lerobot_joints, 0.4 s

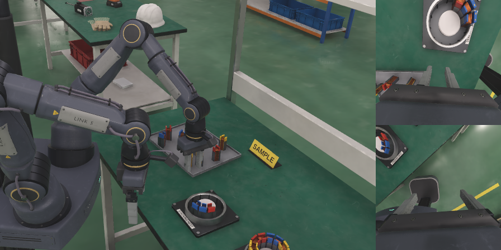R joints -11 2 -8 111 -21 70 11, 361 -261 266, 0 0 -100, 0 -100 0, 110. L joints -10 42 5 94 -29 53 -21, 495 115 115, 0 0 -100, -81 -58 0, 33. Torso joints 529. Base. Camera 501 -1064 980, -2 86 -51, 100 5 4
{"right_j1.pos": -10.7, "right_j2.pos": 2.1, "right_j3.pos": -7.9, "right_j4.pos": 110.7, "right_j5.pos": -21.1, "right_j6.pos": 69.7, "right_j7.pos": 10.7, "right_grip.pos": 100, "left_j1.pos": -9.9, "left_j2.pos": 42.4, "left_j3.pos": 4.6, "left_j4.pos": 93.6, "left_j5.pos": -29.1, "left_j6.pos": 52.5, "left_j7.pos": -21.3, "left_grip.pos": 30, "t1.pos": 529.4, "forward.pos": 0.0, "left.pos": 0.0, "turn_left.pos": 0.0}

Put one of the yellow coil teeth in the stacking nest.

{"right_j1.pos": -10.7, "right_j2.pos": 2.1, "right_j3.pos": -7.9, "right_j4.pos": 110.7, "right_j5.pos": -21.1, "right_j6.pos": 69.7, "right_j7.pos": 10.7, "right_grip.pos": 100, "left_j1.pos": 5.0, "left_j2.pos": 35.2, "left_j3.pos": 5.7, "left_j4.pos": 99.1, "left_j5.pos": -31.0, "left_j6.pos": 50.0, "left_j7.pos": -43.9, "left_grip.pos": 30, "t1.pos": 529.3, "forward.pos": 0.0, "left.pos": -0.1, "turn_left.pos": 0.0}
